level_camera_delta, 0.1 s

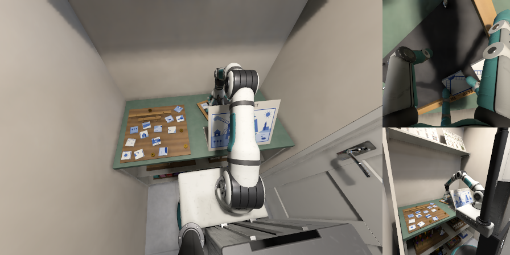R 203 736 713, 5 99 -11, -44 12 89, 95, tips 0 -55 147, 111 -36 131, 33 45 147, -33 45 147, -111 -36 131. Base. Head -8 56. Camera 778, 0 83 56, 100 0 0

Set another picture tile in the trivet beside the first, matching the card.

R500508500500500500485t500500500i502499498m490498498r510498499l498499498 B500500500 E500500
